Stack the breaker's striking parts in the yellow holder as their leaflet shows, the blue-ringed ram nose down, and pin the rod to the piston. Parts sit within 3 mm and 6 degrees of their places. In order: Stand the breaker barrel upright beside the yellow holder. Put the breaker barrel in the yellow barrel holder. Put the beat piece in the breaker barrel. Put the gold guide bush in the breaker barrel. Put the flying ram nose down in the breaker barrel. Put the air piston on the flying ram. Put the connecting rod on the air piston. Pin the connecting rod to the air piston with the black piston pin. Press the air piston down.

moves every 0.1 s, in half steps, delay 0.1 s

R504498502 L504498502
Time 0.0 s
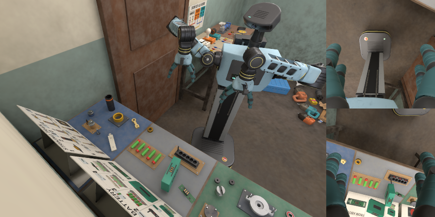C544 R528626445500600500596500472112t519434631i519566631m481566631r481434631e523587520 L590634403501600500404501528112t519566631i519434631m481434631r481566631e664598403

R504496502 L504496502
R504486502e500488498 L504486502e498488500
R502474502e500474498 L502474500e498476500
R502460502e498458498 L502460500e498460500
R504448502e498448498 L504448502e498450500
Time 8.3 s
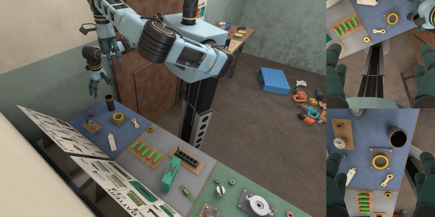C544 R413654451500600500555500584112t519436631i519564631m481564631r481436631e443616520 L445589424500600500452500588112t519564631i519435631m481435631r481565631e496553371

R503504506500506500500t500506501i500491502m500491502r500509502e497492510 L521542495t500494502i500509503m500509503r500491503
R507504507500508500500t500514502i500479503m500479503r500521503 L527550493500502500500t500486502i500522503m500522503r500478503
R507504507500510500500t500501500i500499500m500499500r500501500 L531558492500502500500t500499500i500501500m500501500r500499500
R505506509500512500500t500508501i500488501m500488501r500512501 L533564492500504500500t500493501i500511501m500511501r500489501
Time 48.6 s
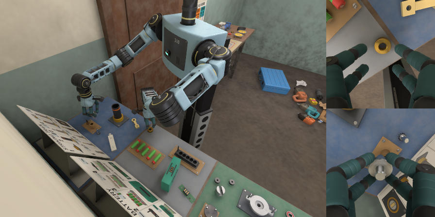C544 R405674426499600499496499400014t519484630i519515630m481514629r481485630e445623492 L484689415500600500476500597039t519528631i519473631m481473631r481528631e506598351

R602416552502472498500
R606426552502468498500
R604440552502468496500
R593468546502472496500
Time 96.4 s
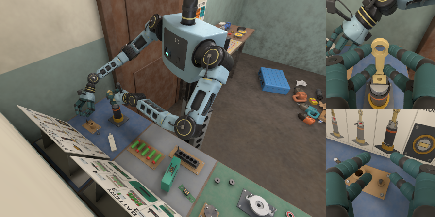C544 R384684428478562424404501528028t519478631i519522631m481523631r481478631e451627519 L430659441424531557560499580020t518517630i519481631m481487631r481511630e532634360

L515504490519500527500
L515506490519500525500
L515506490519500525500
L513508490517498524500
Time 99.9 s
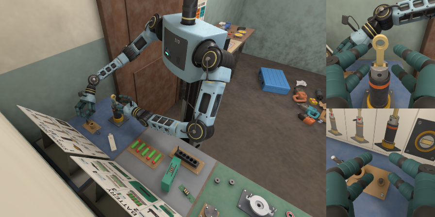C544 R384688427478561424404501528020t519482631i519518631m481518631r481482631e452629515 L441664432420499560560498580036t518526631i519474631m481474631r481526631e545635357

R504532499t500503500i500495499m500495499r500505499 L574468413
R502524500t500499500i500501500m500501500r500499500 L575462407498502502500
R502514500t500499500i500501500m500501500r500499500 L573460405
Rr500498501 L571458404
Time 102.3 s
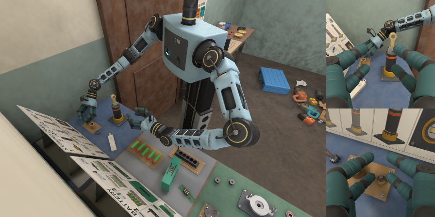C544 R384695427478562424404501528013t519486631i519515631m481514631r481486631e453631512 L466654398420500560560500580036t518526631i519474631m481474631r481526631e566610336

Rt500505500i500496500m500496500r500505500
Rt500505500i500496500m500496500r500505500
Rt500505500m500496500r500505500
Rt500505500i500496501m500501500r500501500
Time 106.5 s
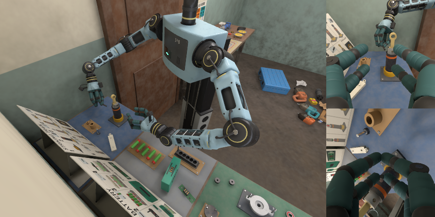C544 R406678445527579445511554583000t519494631i519508630m481512631r481491631e446617526 L466654398420500560560500580036t518526631i519474631m481474631r481526631e566610336

R531500526538542442500
R531502526541544445500
R533506526543542449500
R531510524542538453500t500502499
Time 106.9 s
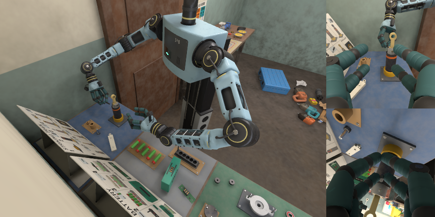C544 R411678450540580455546525585000t519495631i519508631m481512631r481491631e445616525 L466654398420500560560500580036t518526631i519474631m481474631r481526631e566610336

R524514517535530462500
R515514512526522473500
R507510505516514486500
hold
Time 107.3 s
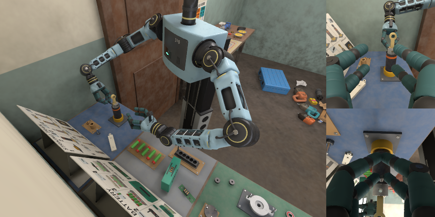C544 R414681452548579462561501579000t519495630i519508631m481512631r481491631e444617522 L466654398420500560560500580036t518526631i519474631m481474631r481526631e566610336

R504502502502502498500
hold
hold
R502498500t500503499i500496498
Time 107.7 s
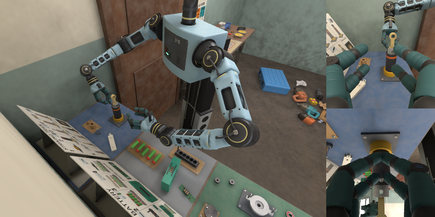C544 R414681452549579462561500579000t519495630i519508630m481512631r481491631e444617522 L466654398420500560560500580036t518526631i519474631m481474631r481526631e566610336

hold
hold
R502498498t500502499
R502498498
hold
Ri500497499
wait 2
R504488499500498500500
R506480497
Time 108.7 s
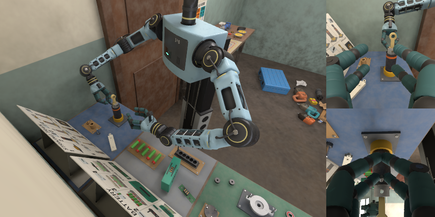C544 R414681452549579462561500579000t519495630i519508631m481512631r481491631e444617521 L466654398420500560560500580036t518526631i519474631m481474631r481526631e566610336

R507472495500496500500
R509472493
R511478491
R513486492
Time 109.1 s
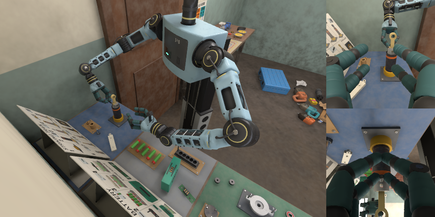C544 R415677451549579463560500580000t519495630i519508631m481512631r481491631e443616522 L466654398420500560560500580036t518526631i519474631m481474631r481526631e566610336

hold
hold
hold
R502498500
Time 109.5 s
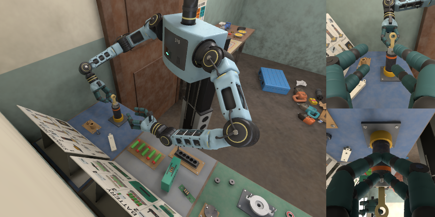C544 R417676450550579463560500580000t519495630i519508631m481512631r481491631e443615522 L466654398420500560560500580036t518526631i519474631m481474631r481526631e566610336

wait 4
R504498501
R508498497
R511498495
R513498494
R513498494
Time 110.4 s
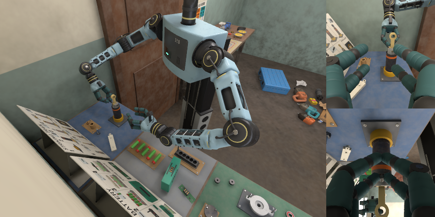C544 R418675449549579463560500580000t519495630i519508631m481512631r481491631e443616523 L466654398420500560560500580036t518526631i519474631m481474631r481526631e566610336

R515498492
R515500492
R513500492
R513500492
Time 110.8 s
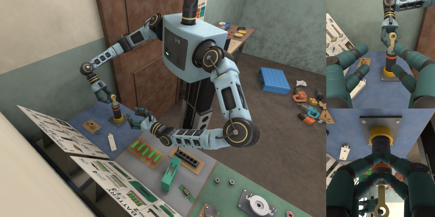C544 R420675448549579463560500580000t519495630i519508631m481512631r481491631e444616523 L466654398420500560560500580036t518526631i519474631m481474631r481526631e566610336

R513498492
R513498492
R513498494
R511498493
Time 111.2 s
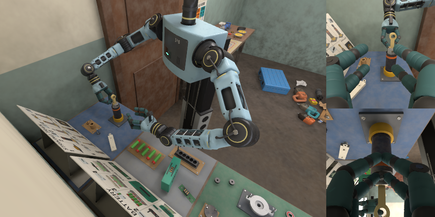C544 R422675446549579463560500580000t519495630i519508631m481512631r481491631e444616523 L466654398420500560560500580036t518526631i519474631m481474631r481526631e566610336

R508498497
hold
hold
hold
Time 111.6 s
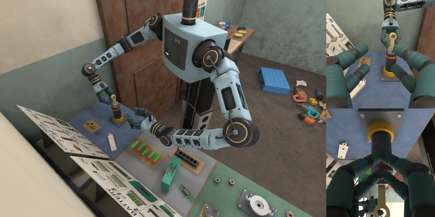C544 R422675446550579463560500580000t519495630i519508631m481512631r481491631e444616523 L466654398420500560560500580036t518526631i519474631m481474631r481526631e566610336

hold
Rt500500499i500498499m500495498r500504498
Rt500495500i500502500m500499499r500500499
Rt500490501i500507501m500503500r500494500
Rt500490501i500508501m500504500r500493500
Rm500504500r500493500
Rr500496500
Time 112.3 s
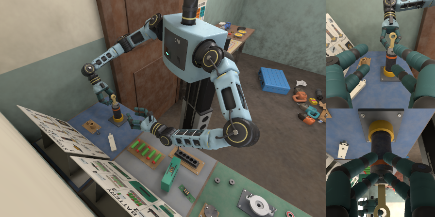C544 R422675446550579463560500580013t519485631i519514631m481514631r481486631e444616523 L466654398420500560560500580036t518526631i519474631m481474631r481526631e566610336

Rm500501500r500499500
hold
hold
R500498502503500504500
R498496504507500509500
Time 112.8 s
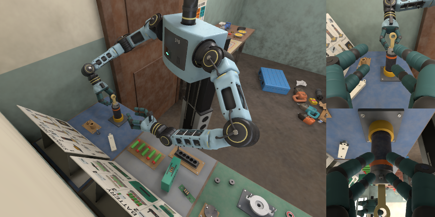C544 R422675446549579463560500580016t519483631i519516631m481516631r481484631e444616523 L466654398420500560560500580036t518526631i519474631m481474631r481526631e566610336

R495494505510500515500
R495494507512500518500
R495492507514500518500
R495492507514500518500
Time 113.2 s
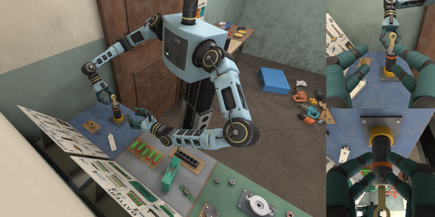C544 R421675447542585469560500580016t519483631i519516631m481516631r481484631e443615524 L466654398420500560560500580036t518526631i519474631m481474631r481526631e566610336

R493494507516498518500
R493494505514498518500
R495494505512500516500
R498496504509500511500
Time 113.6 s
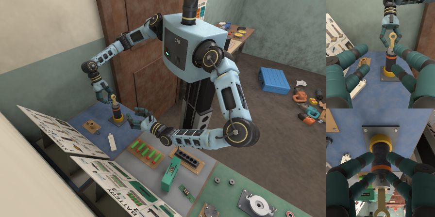C544 R419674448533591476559499580016t519483631i519516631m481516631r481484631e443613525 L466654398420500560560500580036t518526631i519474631m481474631r481526631e566610336

hold
hold
hold
Rt500505500i500494500m500495500r500505500
hold
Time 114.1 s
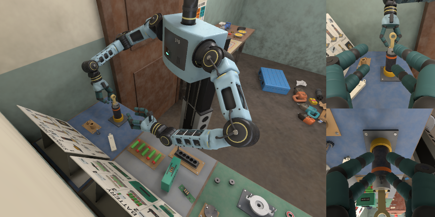C544 R419674448531593478560499580016t519484631i519516631m481516631r481484631e442613525 L466654398420500560560500580036t518526631i519474631m481474631r481526631e566610336

Rt500505500i500494500m500495500r500505500
Rt500505500i500494500m500495500r500505500
Rt500505500i500494500m500495500r500505500
Rt500505500i500494500m500495500r500505500
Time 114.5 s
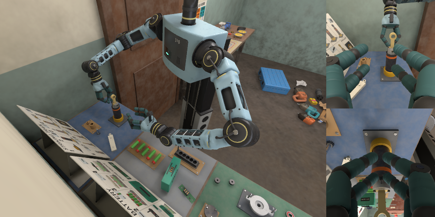C544 R419674448531593478560499580002t519490631i519509632m481510631r481490631e442613525 L466654398420500560560500580036t518526631i519474631m481474631r481526631e566610336

Rt500505500m500495500r500505500
Rt500505498i500492496m500494497r500506497
R504498501t500506498i500490496m500492497r500508497
R506498497t500505498i500492497m500494498r500506498
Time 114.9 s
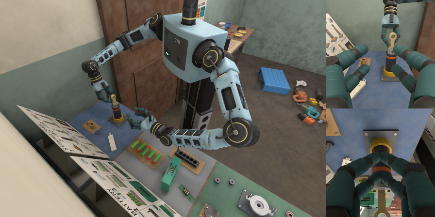C544 R419674448531593478559499580000t519494631i519506632m481506631r481494631e442613525 L466654398420500560560500580036t518526631i519474631m481474631r481526631e566610336

R511498495i500493497m500494498
R513500494
R513500494t500504498
R511500493i500494497m500495497
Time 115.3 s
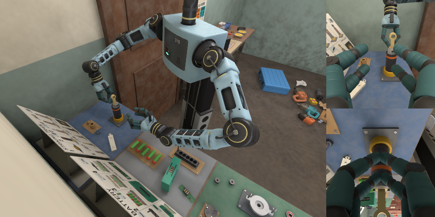C544 R421674447531593478559499580000t519494631i519506632m481506631r481494631e442613525 L466654398420500560560500580036t518526631i519474631m481474631r481526631e566610336

R511498493t500503498r500505497
R511498493
R511498493m500495498
Ri500495497r500504498
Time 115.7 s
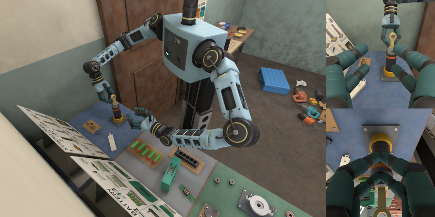C544 R422674446531593478559499580000t519493631i519506632m481507631r481494631e442613524 L466654398420500560560500580036t518526631i519474631m481474631r481526631e566610336

hold
Rt500503499
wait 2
R491500509
R480500518i500495498
